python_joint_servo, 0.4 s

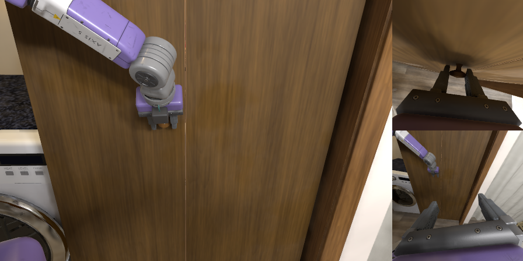R joints 9 21 -3 143 95 54 -12, 374 -34 1184, 39 88 -27, 89 -28 35, 94. L joints 80 54 50 102 57 -53 109, 395 585 963, 23 53 -82, 94 -35 4, 38. Torso joints 375. Camera 192 -63 1311, 36 80 -48, 92 -40 1
right.servo_j([0.162, 0.375, -0.051, 2.493, 1.656, 0.949, -0.204])
right.gripper.move(0.094)
left.servo_j([1.401, 0.948, 0.879, 1.779, 0.988, -0.928, 1.910])
left.gripper.move(0.038)
torso.move(0.375)

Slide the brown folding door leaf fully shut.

right.servo_j([0.162, 0.374, -0.051, 2.493, 1.655, 0.949, -0.203])
left.servo_j([1.404, 0.941, 0.881, 1.791, 0.984, -0.929, 1.918])
left.gripper.move(0.056)
